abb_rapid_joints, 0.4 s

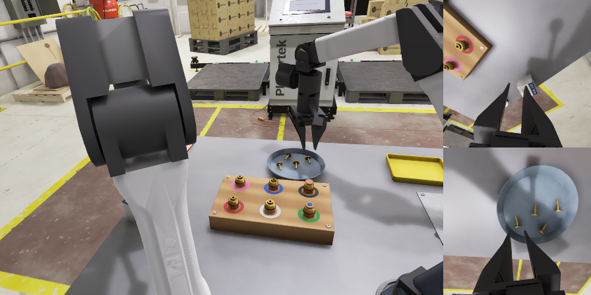R joints 16 35 75 70 90 38, 427 -167 49, 0 1 -100, 38 93 1, 28. L joints 6 13 85 77 89 0, 367 266 138, 9 -2 -100, 9 100 -2, 28. Camera -110 317 467, 80 -33 -50, -42 -90 -8
T_ROB_R: MoveAbsJ [15.8,35.3,74.7,70.0,89.7,38.1], vmax, fine, tool0;
T_ROB_R: g_MoveTo 27.9;
T_ROB_L: MoveAbsJ [5.7,13.1,85.3,76.5,89.1,0.4], vmax, fine, tool0;
T_ROB_L: g_MoveTo 28.2;

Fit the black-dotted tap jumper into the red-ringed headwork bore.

T_ROB_R: MoveAbsJ [15.8,36.1,74.9,69.6,89.7,38.6], vmax, fine, tool0;
